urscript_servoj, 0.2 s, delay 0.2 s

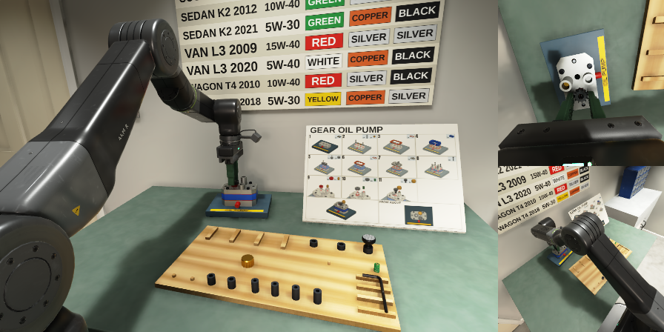R joints -3 65 42 0 73 94, 761 -25 102, 0 1 -100, -100 2 0, 27. Torso joints 529. Base. Camera -94 -308 410, 93 25 -28, 24 -97 -5
servoj([-0.0545, 1.1263, 0.7374, 0.0082, 1.2771, 1.6416])
rq_move(191)
set_torso([0.529])
set_base([0.000, 0.000, 0.0000])

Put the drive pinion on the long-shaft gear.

servoj([-0.0542, 1.1282, 0.7356, 0.0082, 1.2785, 1.6358])
rq_move(157)
